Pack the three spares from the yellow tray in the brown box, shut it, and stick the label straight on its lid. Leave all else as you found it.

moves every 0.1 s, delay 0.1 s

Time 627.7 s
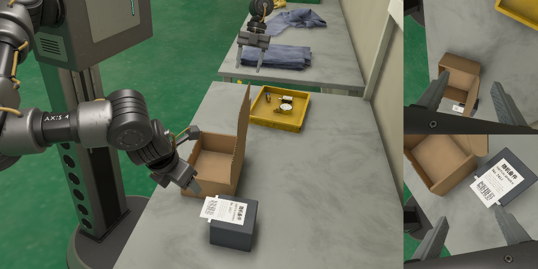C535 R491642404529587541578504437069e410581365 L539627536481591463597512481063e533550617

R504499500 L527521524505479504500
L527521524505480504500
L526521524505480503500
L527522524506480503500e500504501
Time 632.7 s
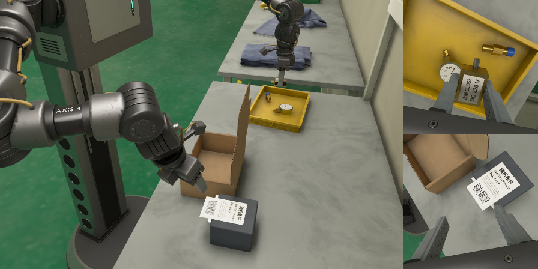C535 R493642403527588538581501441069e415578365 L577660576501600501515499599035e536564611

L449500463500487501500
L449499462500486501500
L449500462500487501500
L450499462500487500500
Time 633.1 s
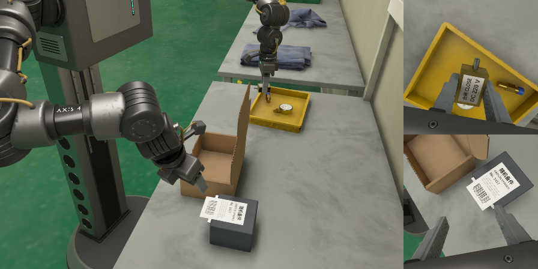C535 R493642403527589538581501441069e415578365 L556660560500600500495500600035e536566610

L449500463500487500500e511502475
L450499462499487501500e513499467
L451499462500487501500e515497459
L453498460500487501500e514500450
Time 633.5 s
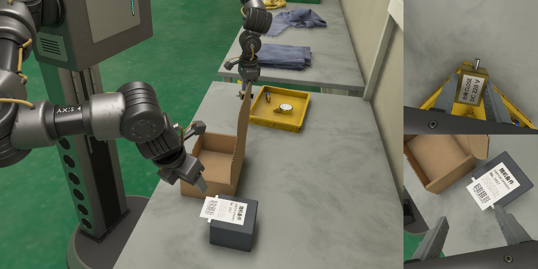C535 R493642404527589538581501441069e415578365 L538660547501600500479500598035e539567602

L457499455500487500500e515495439
L463499450500487500500e512495431
L472499446500487500500e506498429
L478499443500487501500e501495430
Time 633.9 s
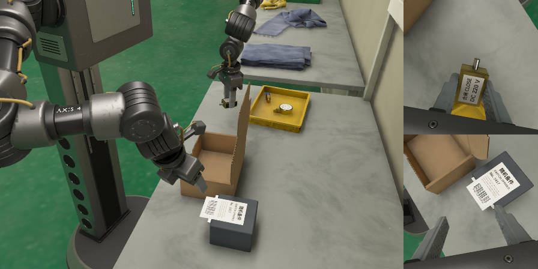C535 R493642403527589538581501441069e415578365 L522660529500600500463500593035e545566579

L483499441500487501500e496491430
L485499441500487500500e492494435
L485499440500487500500e487501439
L485499440499487500500e484505445
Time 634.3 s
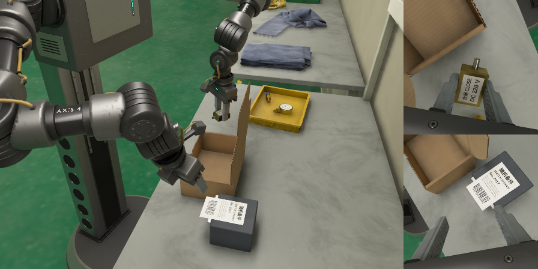C535 R493642403527589538581501441069e415578365 L514660503500600501445499583035e543564545

L485499440499487500500e481506447
L485499440499487500500e478504448
L485499440500491500500e474501447
L485500441500495499500
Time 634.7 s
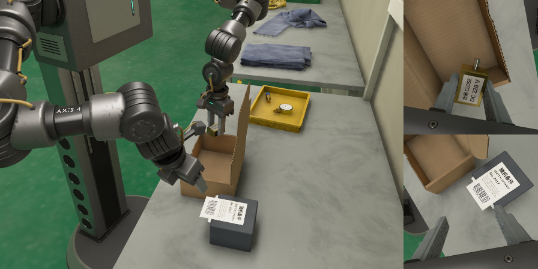C535 R493642403527589538581501441069e415578365 L508660479499600500431499572035e535566524

L485504442
L486512445
L489528457499500500500
L493544471
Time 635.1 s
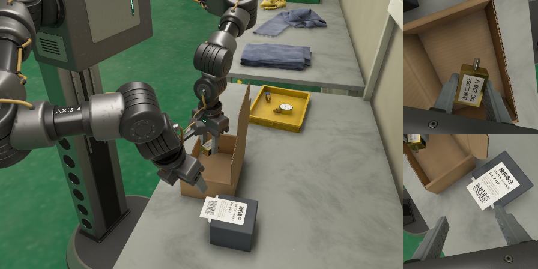C535 R493642403527589538581500441069e415578365 L504662459500600501429499570035e525568510

L498551487
L500548497
L501538502
L501528502
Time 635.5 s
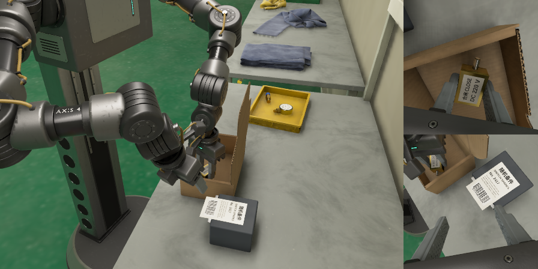C535 R493642403527589538581501441069e415578365 L502680451499600501429499570035e514580502

L501515501
hold
hold
hold
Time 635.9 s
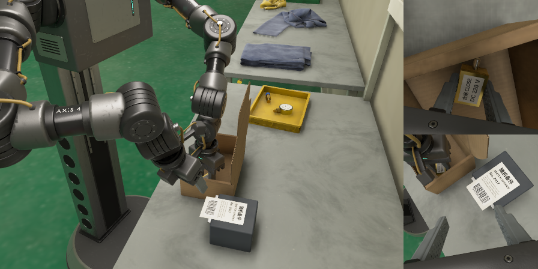C535 R493642403527588538581501441069e415578365 L502687452500600500429500570035e512585502

hold
L500500501500500500510
hold
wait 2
L500498500
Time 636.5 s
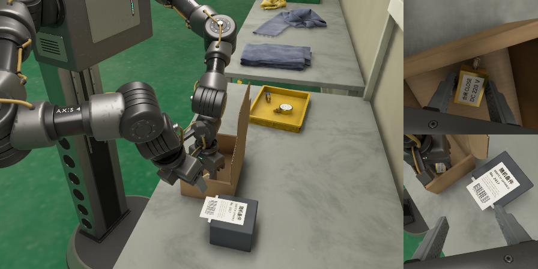C535 R493642403527588538581501441069e415578365 L502687452500600500429500570045e512585502

L500485500
L500470500
L501455501
L501448506
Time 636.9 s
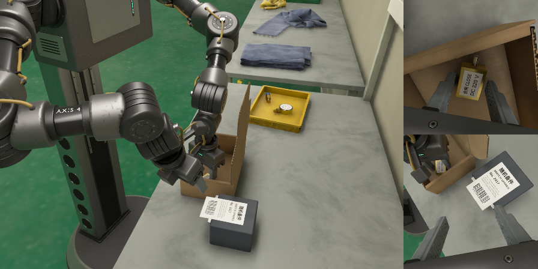C535 R493642403527588538581501441069e415578365 L502682452500600500429500570045e514582503

L505449519
L509458534e532467526
L513475548e534472534
L514489556501500500504e533483542
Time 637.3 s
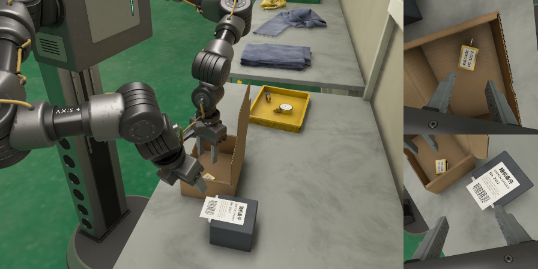C535 R493642403527588538581501441069e415578365 L504661460500600500429501570045e528566513

L514498560e531494547
L514500559500500501510e528496549
L514500559
L514500559501501501505
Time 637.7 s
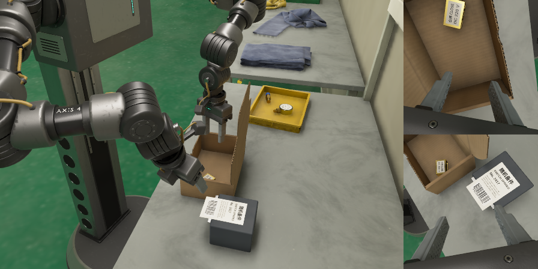C535 R493642403527588538581501441069e415578365 L509660480500600500429501571055e536565527

L514500560501501500500
L514500559501501500505
L514499558
L515500558501500500506e510494559
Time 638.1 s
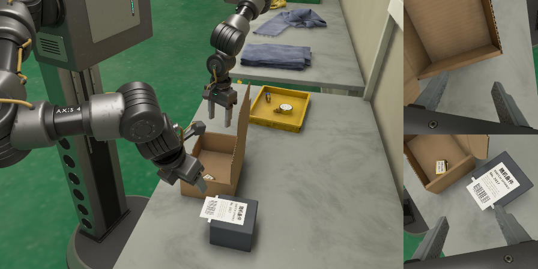C535 R493642403527588538581501441069e415578365 L515660506500600500430500571065e545564554

L518500558500500500500
L521500555500500500505
L529499551
L538500544500501500505
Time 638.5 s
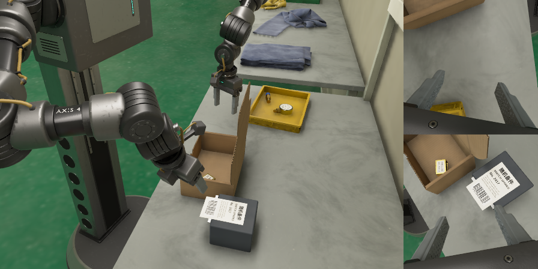C535 R493642403527588538581501441069e415578365 L521660526500600500430500571076e546562573

L546500537e492490548
L551500531
L553500528
L553500527
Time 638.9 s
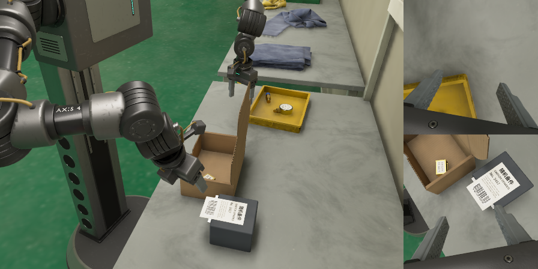C535 R493642403527589538581500441069e415578365 L537660542500600500431500572081e543559593

L553500526
L554500527500500500503
L553500527
L554500527501501499500e501495497
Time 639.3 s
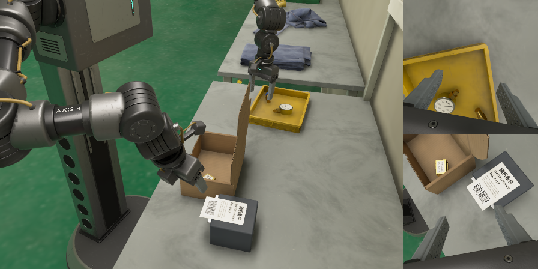C535 R493642403527589538581500441069e415578365 L558660552499600500431500572081e541558601

L554502526501501499500
L551505524
L541514521
L530523515
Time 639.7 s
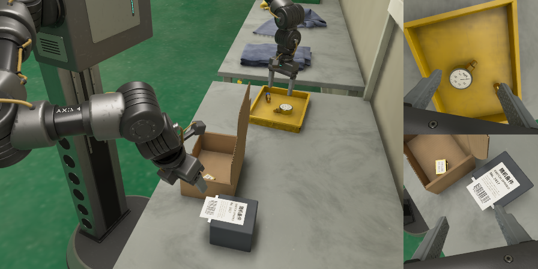C535 R493642403527588538581500441069e415578365 L579661563499600500431499573084e542557598

L516527509
L506524503
L500515500
hold
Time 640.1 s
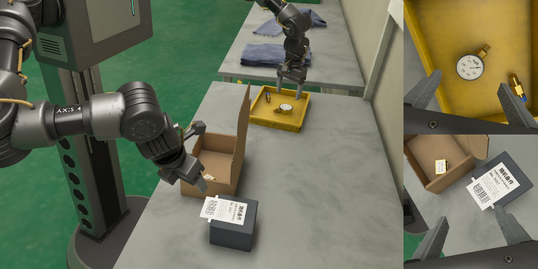C535 R493642403527589538581501441069e415578365 L587670568499600500431499573084e543565592

hold
L499500500
hold
L500506500
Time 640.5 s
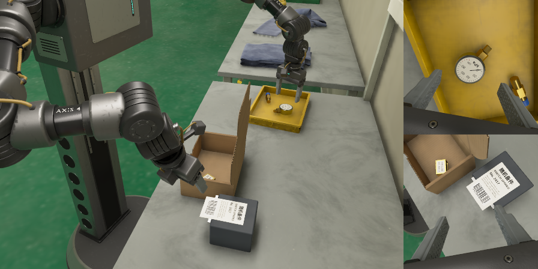C535 R493642403527589538581500441069e415578365 L587671567500600500431500573084e543566591

L500517499
L499527499
L499531499
L500528500
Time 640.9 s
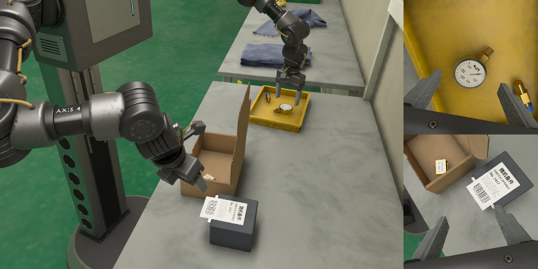C535 R493642403527589538581500441069e415578365 L587677567500600500431499573084e543570589

L500523500
L500515500
hold
hold
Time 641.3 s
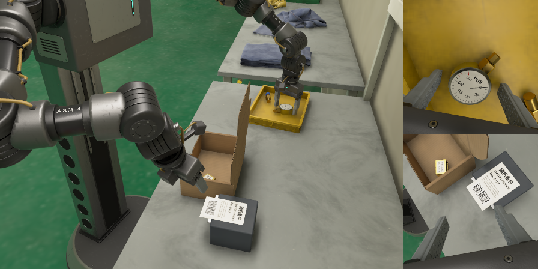C535 R493642403527589538581501441069e415578365 L587687567500600500431499573084e542577585

hold
L500500500500500500463
hold
L500500500
hold
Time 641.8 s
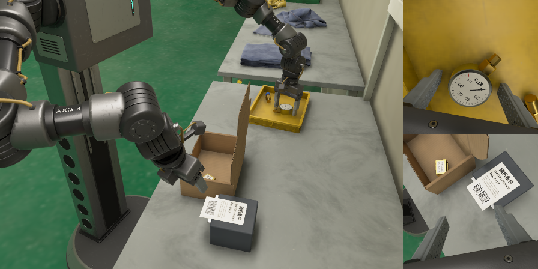C535 R493642403527589538581501441069e415578365 L587687567500600500431500573070e542577585

hold
hold
hold
hold
L500485500
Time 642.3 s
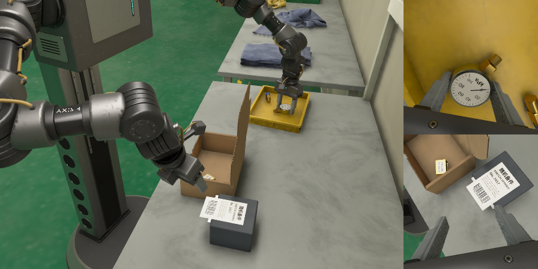C535 R493642403527589538581501441069e415578365 L587687567500600500431500573057e542577585

L500470500
L499453499e502462521
L494446497499499500500e501458524
L482448491500498500500
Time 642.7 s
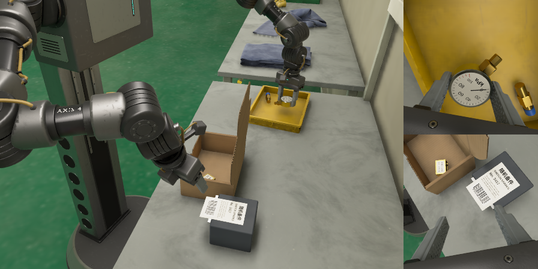C535 R493642403527589538581501441069e415578365 L587675567500600500431500573057e543570589

L468459485500497501500
L456475479500497501500
L451488475500496501500
L447497473500496501500
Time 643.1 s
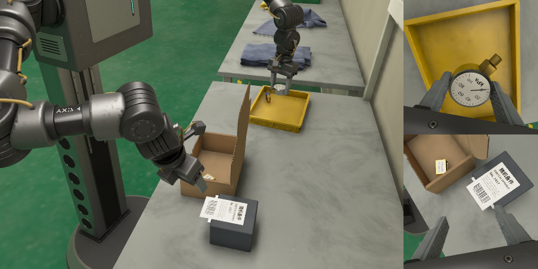C535 R493642403527588538581501441069e415578365 L574661561500600500428500570057e541558599

L447499473500496501500
L446499473500497500500e502501494
L446499474500497500500e504501488
L446498473499497500500
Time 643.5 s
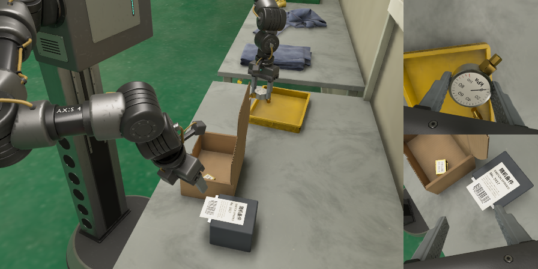C535 R493642403527589538581501441069e415578365 L551660549501600500425500566057e541558599

L446499473500496501500
L448498472500496501500
L449499470500496501500
L455499463500496501500
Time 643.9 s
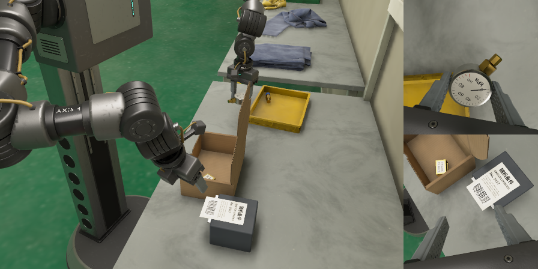C535 R493642403527589538581500441069e415579365 L530660537501600500421500561057e544561589

L461499457500497501500e506506442
L472499450500497500500e504502437
L479499445500496500500
L485500443500496500500
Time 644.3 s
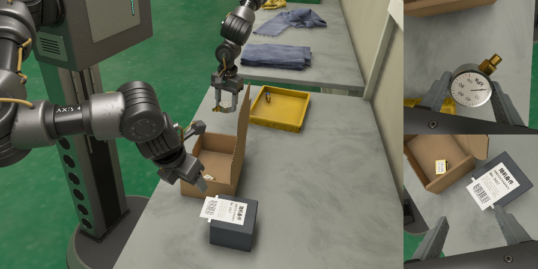C535 R493642403527589538581501441069e415578365 L519660521500600500419500558057e546563571

L487499442500496500500
L488499442500497500500
L488499442499497500500
L488499443499497500500e483501448
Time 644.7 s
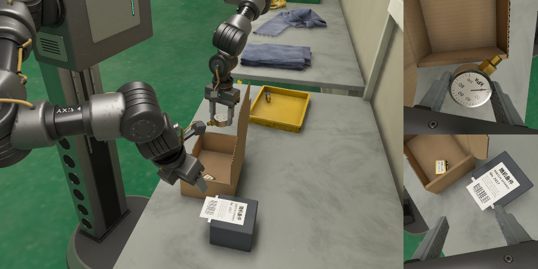C535 R493642403527589538581501441069e415578365 L514660498500600501416499554057e543565547

L487500443499497500500e480501449
L488506444e477506451
L489515449e475512456
L492531462e476522466
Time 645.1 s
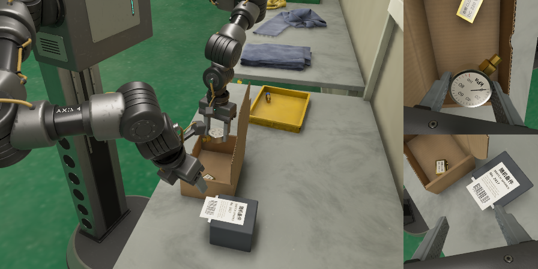C535 R493642403527589538581500441069e415578365 L510662476500600500414499551057e536566527

L495544476e479530478
L498549491e483535488
L501545498e487530495
L501536501
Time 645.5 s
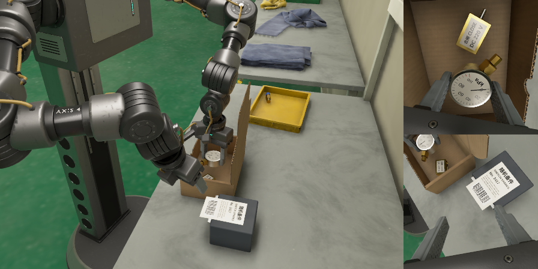C535 R493642403527589538581501441069e415578365 L508678467500600500414499551057e527577516

L501526502
L500514501
L500505501
hold
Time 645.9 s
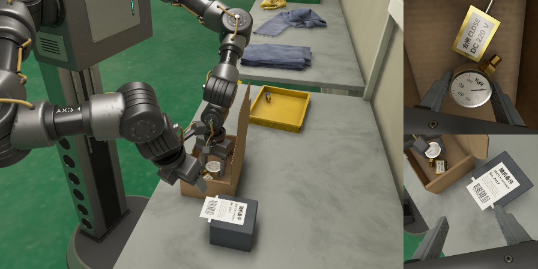C535 R493642403527589538581501441069e415578365 L508687467500600500414500551057e524584516

hold
hold
L500500500500500500511
hold
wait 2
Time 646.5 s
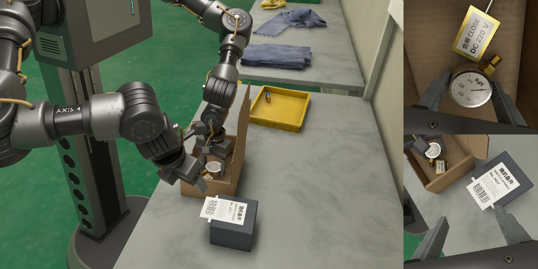C535 R493642403527588538581501441069e415578365 L508687467500600500414500551068e524584515

L500492501
L500478501
L501461501
L501449503
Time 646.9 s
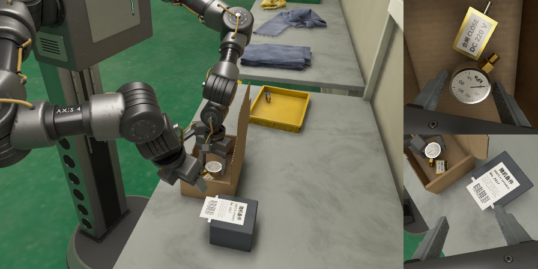C535 R493642403527588538581501441069e415578365 L508684467500600500414500551068e525582516

L503447512e519462512
L505453527
L509467543501499500500
L511483554
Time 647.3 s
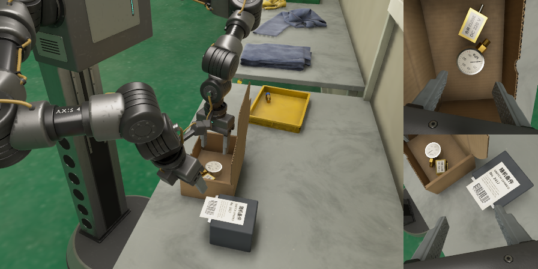C535 R493642403527588538581501441069e415578365 L509663474500600499414501551068e535567525

L513495559501497501497
L513499561501496501500
L512500560500495500500e517498555
L512500560500495500496e513496555
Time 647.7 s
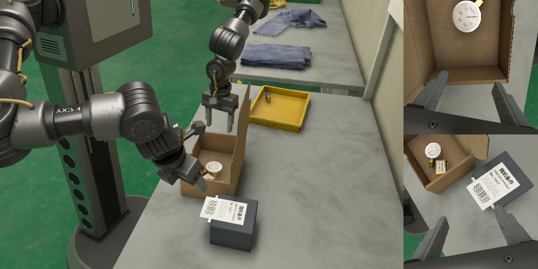C535 R493642403527588538581501441069e415578365 L514660496500600500412500548065e543566546

L513500560500494500493
L513499560501494501500
L515500559501494501497
L519500558500495500500
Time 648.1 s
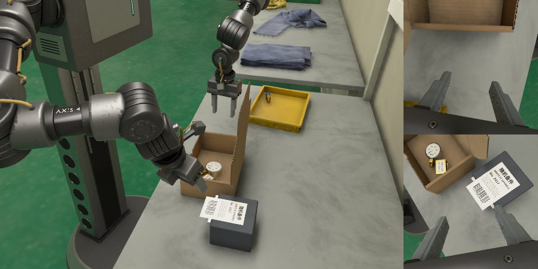C535 R493642403527588538581501441069e415578365 L518660517500600500409500542058e546565564

L524500555500495500496
L529500552500495500500e490491562
L534500549501494500497
L538500547501494500500
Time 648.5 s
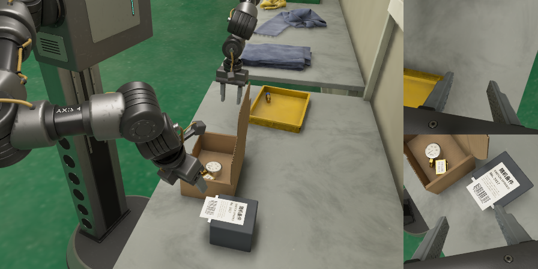C535 R493642403527588538581501441069e415579365 L528660541500600500406500534048e542562596

L540500546500494500500
L541500545500495500500
L540500546500495499500e484491535
L540499545500494499500e486494527
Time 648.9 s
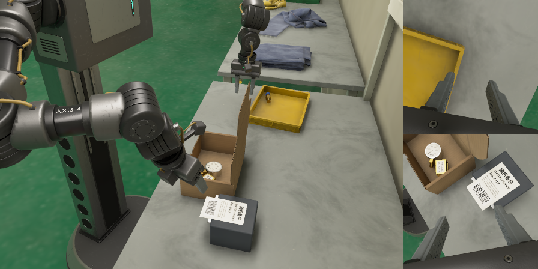C535 R493642403527588538581501441069e415578365 L542660557499600500404499528048e537560610

L540499545500494499497e486495525
L541500545500494500500e488498520
L540501545500495500500e492497513
L539503544501495500500
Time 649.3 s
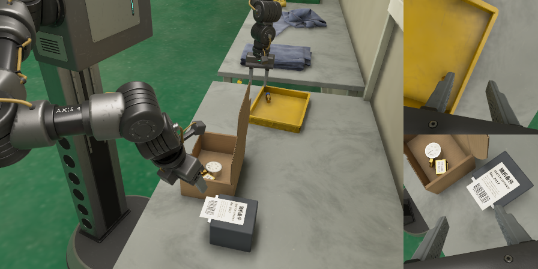C535 R493642403527588538581500441069e415578365 L557660576500600500402500520045e531558620

L535509540501495499500
L527520531500495499500
L517526520500496499500
L508526509500497500500
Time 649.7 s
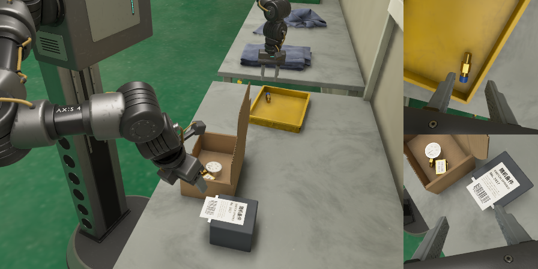C535 R493642403527589538581500441069e415578365 L571663591499600500401500514045e530559621

L502519501501498500500
L499510499
L499503499500499499500
hold
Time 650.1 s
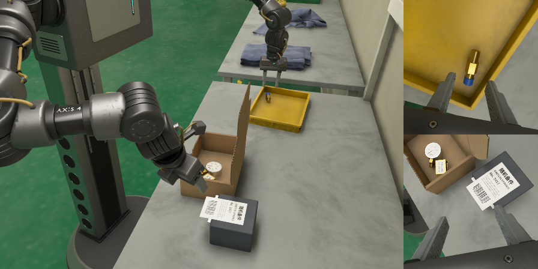C535 R493642403527589538581501441069e415578365 L573671593499600500401499510045e532564618

L500499500
hold
hold
hold
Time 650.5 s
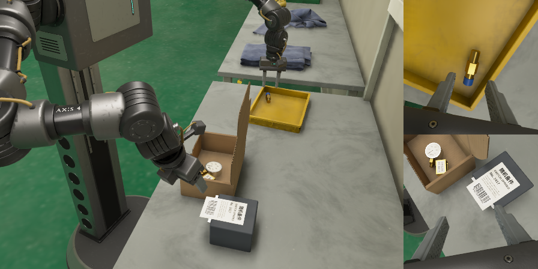C535 R493642403527589538581500441069e415578365 L573671593500600500400500510045e531564618

hold
hold
L499511499500501500490
L499523498
L498531498500501500500
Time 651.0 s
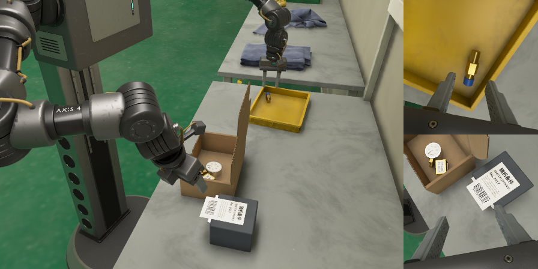C535 R493642403527588538581500441069e415578365 L573672593500600500401500510041e532564618

L499530499500501500500
L499525500
L500519500
L500511500
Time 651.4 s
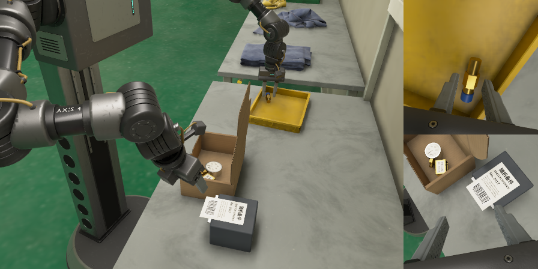C535 R493642403527589538581501441069e415578365 L572685593500600500401500512035e533572613

hold
hold
L500500500500500500475
hold
hold
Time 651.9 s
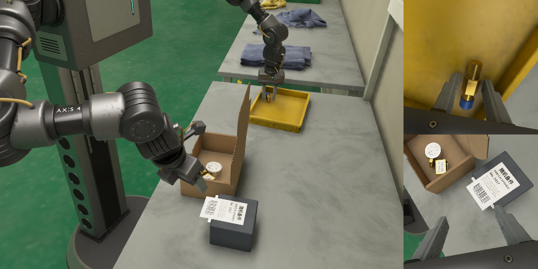C535 R493642403527589538581500441069e415578365 L572687593500600500401500512035e533573612

hold
hold
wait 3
R500497500 L500497500e502495499
R500491500e499492499 L500491500e502489499
